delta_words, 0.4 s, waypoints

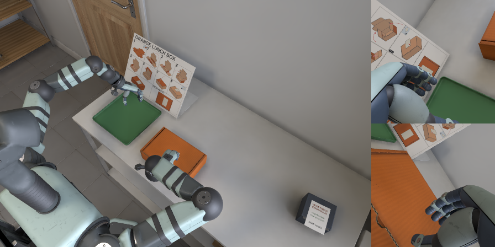R -70 1032 518, 6 99 14, 40 -16 90, 32, tips 13 17 105, 18 62 106, 3 62 105, -10 64 102. L -252 984 815, -5 97 -23, -88 -15 -45, 60, tips 13 -3 105, 18 -76 105, 3 -76 105, -11 -76 102. Base. Camera 1166, 0 82 57, 100 0 0

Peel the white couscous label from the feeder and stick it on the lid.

R right 142 up 12 near 49 tipaway 28 cw 2 tipright 12 close 5t500502500i500498500m500498500r500497500 L left 1 down 1 away 1 tipaway 0 open 1t500500500i500500500m500500500r500500500 B500500500
